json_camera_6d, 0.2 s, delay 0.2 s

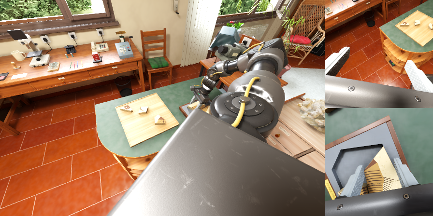R 220 -14 874, -32 69 65, -28 -72 63, 58. L -543 102 188, 6 -21 97, 91 41 4, 110. Base. Head -52 49. Camera 693, 0 -66 -75
{"right": {"position": [0.220, -0.014, 0.874], "rotation": [-0.904, -0.023, -0.428, -0.281, -0.721, 0.633], "gripper": 0.058}, "left": {"position": [-0.543, 0.102, 0.188], "rotation": [0.410, -0.885, -0.219, 0.910, 0.412, 0.037], "gripper": 0.110}, "base": [0.000, 0.000, 0.000], "head": [-0.905, 0.855]}

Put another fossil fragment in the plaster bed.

{"right": {"position": [0.220, -0.013, 0.875], "rotation": [-0.903, -0.024, -0.428, -0.282, -0.721, 0.633], "gripper": 0.073}, "left": {"position": [-0.543, 0.102, 0.188], "rotation": [0.410, -0.885, -0.219, 0.910, 0.412, 0.037], "gripper": 0.110}, "base": [0.000, 0.000, 0.000], "head": [-0.903, 0.854]}
